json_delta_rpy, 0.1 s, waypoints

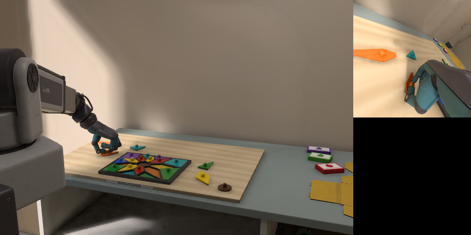R 635 219 14, 0 -1 -100, 69 -73 0, 0, tips 18 35 103, 19 58 103, 7 34 82, -8 30 73, -18 31 65. Base. Camera -396 -684 489, 83 49 -24, 51 -86 0

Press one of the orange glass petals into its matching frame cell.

{"arm": {"position": {"x": -0.3, "y": -0.1, "z": 1.0}, "rotation": {"roll": 0.3, "pitch": -0.3, "yaw": 0.0}, "thumb": {"thumb_x": -0.1, "thumb_y": 1.3, "thumb_z": -1.0}, "index": {"index_x": 0.0, "index_y": -2.9, "index_z": -1.0}, "middle": {"middle_x": 0.0, "middle_y": -1.0, "middle_z": -4.0}, "ring": {"ring_x": 0.0, "ring_y": -1.0, "ring_z": -4.0}, "little": {"little_x": 0.8, "little_y": 0.1, "little_z": -2.6}}, "base": {"forward": 0.0, "left": -0.3, "turn_left": 0.0}}
